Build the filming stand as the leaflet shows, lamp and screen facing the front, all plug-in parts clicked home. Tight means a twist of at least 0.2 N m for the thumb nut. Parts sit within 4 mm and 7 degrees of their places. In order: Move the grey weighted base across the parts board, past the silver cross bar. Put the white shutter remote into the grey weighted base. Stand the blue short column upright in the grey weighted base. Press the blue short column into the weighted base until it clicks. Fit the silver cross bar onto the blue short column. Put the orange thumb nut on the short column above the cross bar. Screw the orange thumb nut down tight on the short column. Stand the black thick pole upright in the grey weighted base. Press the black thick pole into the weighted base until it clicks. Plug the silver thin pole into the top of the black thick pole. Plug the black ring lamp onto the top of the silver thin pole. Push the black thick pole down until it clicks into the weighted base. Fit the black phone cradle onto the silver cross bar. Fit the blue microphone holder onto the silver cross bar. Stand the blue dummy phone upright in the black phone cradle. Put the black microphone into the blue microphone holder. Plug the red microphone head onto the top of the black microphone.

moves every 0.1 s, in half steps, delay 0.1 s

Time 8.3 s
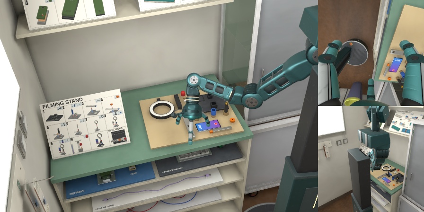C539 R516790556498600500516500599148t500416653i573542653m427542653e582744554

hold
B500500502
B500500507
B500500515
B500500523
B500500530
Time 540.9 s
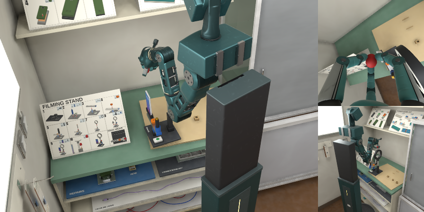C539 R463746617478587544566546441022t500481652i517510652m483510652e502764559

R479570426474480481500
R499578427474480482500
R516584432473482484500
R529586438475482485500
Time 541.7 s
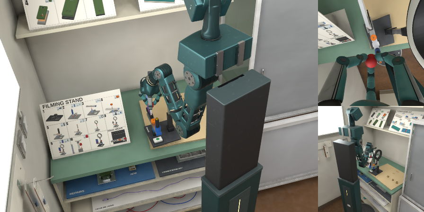C539 R469778589495600507588508452022t500481652i517510652m483510652e510772541

R528552472488492491500
R516532486493496494500
R505516495
hold
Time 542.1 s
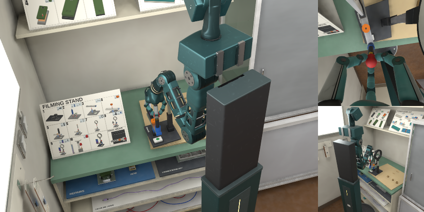C539 R474788583500600500590500456022t500481652i517510652m483510652e516774534

hold
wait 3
R500502500
R500506500498500501500
R499512502496500501500
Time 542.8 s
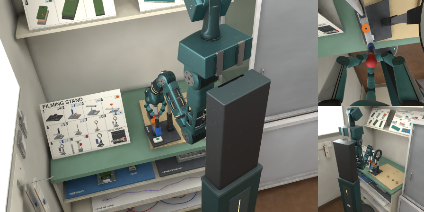C539 R474788583500600500590500456022t500481652i517510652m483510652e516774534

R499514502496500501500
R499514502
R500514500
R500510500
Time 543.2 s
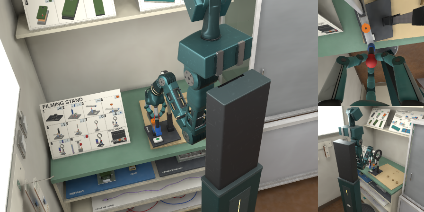C539 R474791584499600497590499456022t500481652i517510652m483510652e517774533

R500508500
R500506500
hold
hold
R500508500498500499500
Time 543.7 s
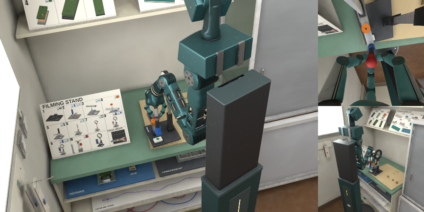C539 R474792584499600498590500456022t500481652i517510652m483510652e517774533

R500510500
R500514500
R500518500
R501520498
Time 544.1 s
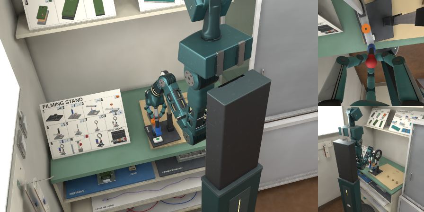C539 R474793584499600497590500456022t500481651i517510652m483510652e517774532

R502522499499500498500
R500518500
R500518500
Ri485490493m514493494
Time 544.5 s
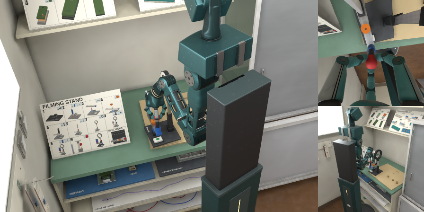C539 R474794584500600497590499456021t500482651i517510651m484509651e518774531

Ri486490493m514493494
Ri486490493m514493494
Ri485490493m514493494
Ri485490493m514493494
Ri485490493m514493494
Rt500508497i489492495m511495496
Rt500503499i496497499m504498499
Rt500499500i501500500m499500500
Rt500499500
Rt500498500i501501500m498501500
Rt500498500i501501500m498501500
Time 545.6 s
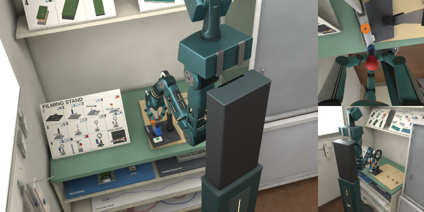C539 R474796584500600497590499456024t500481651i519511652m483510652e518774531

R502500499t500496500i503502500m497502500
Rm497502500
Rt500496500m497502500
Rt500497501i502501501
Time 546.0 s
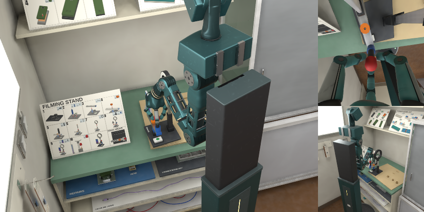C539 R474796584500600497590498456031t500477651i521512652m480512652e518774531

Rt500497501m498501501
R500498500
R500496500i501501500
hold
R500496500
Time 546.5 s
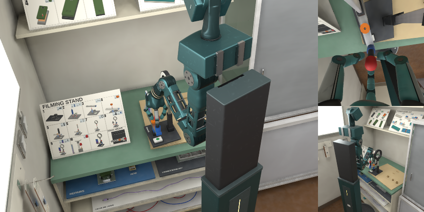C539 R474796584500600497590498456037t500473652i523513653m477513653e518774531

R500494500
R498492501
R498484501
R498476501
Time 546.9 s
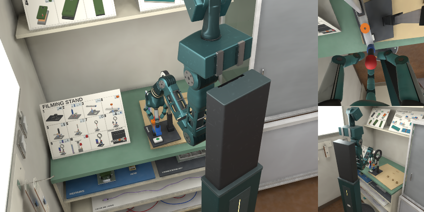C539 R474794584500600497590498456037t500473652i524514653m477513653e518774531

R490466506503500503500
R478462513504500507500
R460466518509500513500
R443476518514502516500
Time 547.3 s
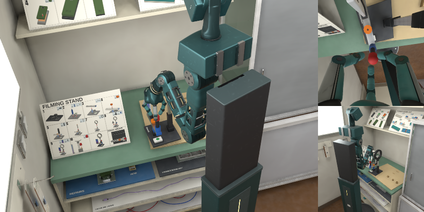C539 R472788585498600499590501456037t500473652i524514653m477513653e515773535

R437488504521502522500
R437494489524502527500
R442496478526500528500
R448492478526500526500
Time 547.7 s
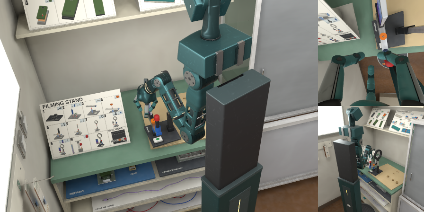C539 R459785587483598511588520457037t500473652i524514653m477513653e516774532

R457490482519500522500
R470490490512500516500
R483494495506500508500
hold
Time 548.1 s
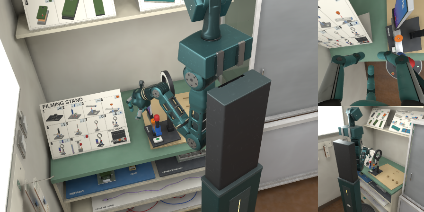C539 R449783583469592524584538461037t500473652i524514653m477513653e521774525

hold
hold
hold
hold
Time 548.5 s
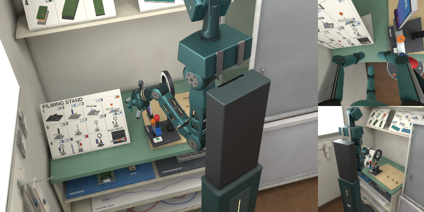C539 R449782583468591525583540461037t500473652i524514653m477513653e521774525

hold
hold
hold
hold
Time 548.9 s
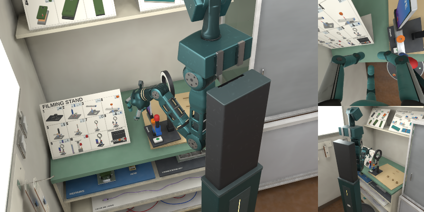C539 R449782583468591525583540461037t500473652i524514653m477513653e521774525

hold
hold
hold
hold
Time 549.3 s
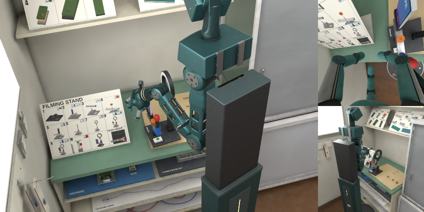C539 R449782583468591525583540461037t500473652i524514653m477513653e521774525

done
